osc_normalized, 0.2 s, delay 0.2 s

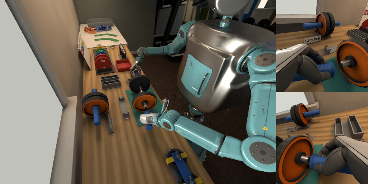R 366 -330 891, -11 79 -60, 93 -13 -34, 22, tips 15 26 124, 22 62 125, 3 64 125. L 425 54 887, -30 -67 -68, -95 21 22, 22, tips 15 -25 124, 22 -62 125, 5 -63 126. Base. Camera 622 502 1479, -23 -73 -65, -96 30 0

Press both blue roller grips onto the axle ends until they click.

[-0.001, 0.002, 0.002, 0.000, 0.000, 0.000, 0.85, 0.006, -0.001, -0.005, 0.000, 0.000, 0.000, 0.001, -0.008, -0.005, -0.007, -0.054, 0.008, -0.013, 0.053, 0.037, 0.85, 0.000, 0.000, 0.000, 0.000, 0.000, 0.000, 0.000, 0.000, 0.000, 0.000, 0.000, 0.000]
